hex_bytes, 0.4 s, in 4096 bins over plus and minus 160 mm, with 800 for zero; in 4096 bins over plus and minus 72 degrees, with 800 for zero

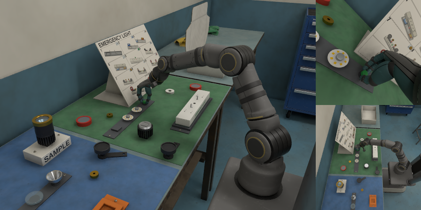R -52 555 1084, 0 100 0, -81 0 58, 12, tips 13 26 105, 20 50 105, 6 50 106. Base. Camera 1357, 1 47 88, 100 -1 0

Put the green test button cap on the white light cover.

8028017B3800800800FFF80A86D7E37FE7F87F48017CF7EE800800800
